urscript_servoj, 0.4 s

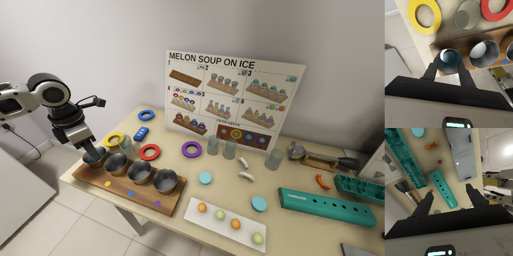R joints 100 92 -88 130 -82 100 -36, 293 -362 162, 0 0 -100, -96 27 0, 79. L joints 66 81 -71 114 85 -87 -2, 365 371 73, 0 -1 -100, -58 -82 1, 46. Torso joints 382. Base. Head 10 42. Camera 122 15 442, 73 13 -67, 17 -98 0
servoj([1.7528, 1.6092, -1.5306, 2.2611, -1.4348, 1.7485, -0.6341]) # right
rq_move(71) # right
servoj([1.1557, 1.4087, -1.2348, 1.9962, 1.4877, -1.5269, -0.0383]) # left
rq_move(149) # left
set_torso([0.382])
set_base([0.000, 0.000, 0.0000])
set_head([0.1757, 0.7332])

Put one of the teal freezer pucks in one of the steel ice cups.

servoj([1.1559, 1.4041, -1.2343, 1.9985, 1.4864, -1.5288, -0.0318]) # left
rq_move(214) # left
set_base([0.000, 0.000, -0.0003])
